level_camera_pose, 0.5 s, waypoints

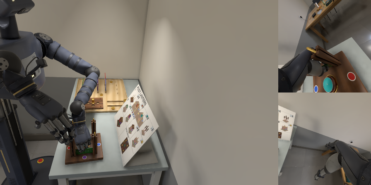R -211 400 417, 0 100 0, 96 0 -27, 96, tips 15 -12 123, 21 106 124, 4 106 125, -13 107 122, -28 104 102. L -220 762 669, 6 100 3, -36 0 93, 0, tips 15 -39 124, 16 -54 125, 6 -44 68, -10 -41 61, -21 -40 55. Base. Camera 817, 6 50 86, 99 -11 0
R447600354500600500596500473096t500500500i500500500m500500500r500500500l500500500 L445691417506600503464500593000t500500500i500500500m500500500r500500500l500500500 B500500500

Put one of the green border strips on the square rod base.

L445691417506600503464500593002t500505500i499495500
